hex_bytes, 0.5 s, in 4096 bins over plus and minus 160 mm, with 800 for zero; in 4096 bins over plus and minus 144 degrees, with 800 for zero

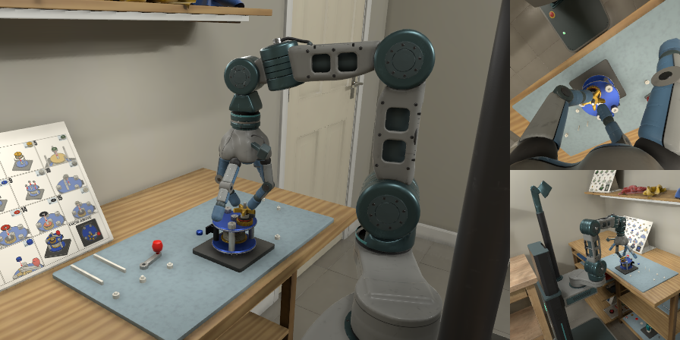R -15 367 873, 0 100 0, -92 0 38, 18, tips 0 -18 157, 124 0 138, 0 18 158, -124 0 138. Base. Camera 507, 1 32 95, 100 -2 0

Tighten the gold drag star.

7E77CF8017FB8044B5E38800800800800800800800800800800800800800800800
